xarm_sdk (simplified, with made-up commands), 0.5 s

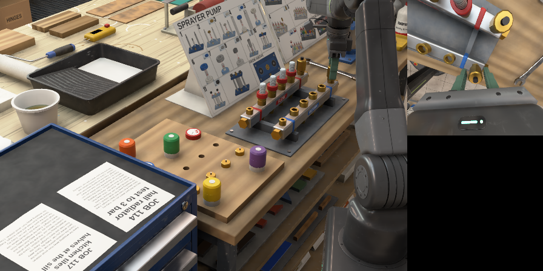R 195 -584 102, 0 0 -100, 11 -99 0, 39. Base. Camera 230 1045 846, 19 -83 -53, -97 -22 0
arm.set_servo_cartesian([194.7, -584.4, 101.7, 179.8, 0.2, 6.3])
arm.set_gripper_position(302)
base.move(0.0, 0.0, 0.0)

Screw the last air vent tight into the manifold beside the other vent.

arm.set_servo_cartesian([195.1, -585.1, 102.3, 179.8, 0.2, 74.0])
